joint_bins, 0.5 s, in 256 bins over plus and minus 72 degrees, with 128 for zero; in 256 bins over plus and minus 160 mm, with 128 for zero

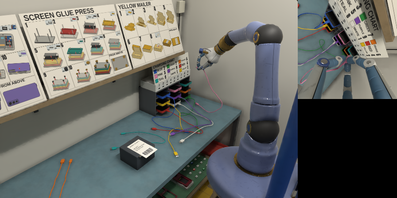R joints 52 14 6 96 39 45 -6, 527 -316 298, 67 -1 -74, 35 -88 33, 6, tips 0 -13 146, 6 4 142, -11 7 146. Torso joints 460. Base. Camera -132 875 759, 59 -67 -45, -75 -66 0

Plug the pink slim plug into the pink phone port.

122 143 135 130 119 112 136 0 128 128 128 129 128 128 129 128 127 128 128 128 128
